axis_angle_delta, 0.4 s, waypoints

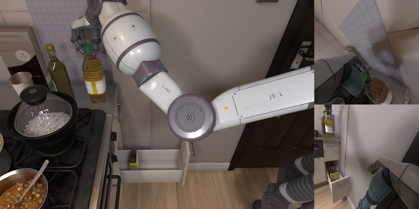R 303 -72 651, 24 31 -92, 97 -17 19, 119, tips 21 -14 152, 30 130 154, 6 130 155. L 879 466 923, 7 1 -100, -96 -26 -7, 22, tips 21 -35 153, 30 -80 155, 6 -76 154. Camera 133 872 1396, 49 -53 -69, -72 -69 1

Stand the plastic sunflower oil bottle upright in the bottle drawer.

right position: -2.5 -3.3 -2.9; rotation: 0.18 -0.66 0.73 5.6; thumb: 0.0 0.0 0.0
left position: -0.6 -0.7 3.7; rotation: 0.51 0.49 -0.71 0.7; gripper: 0.7; thumb: 0.4 -2.9 -1.0; index: -0.1 2.1 -0.7; middle: 0.0 0.8 -0.3
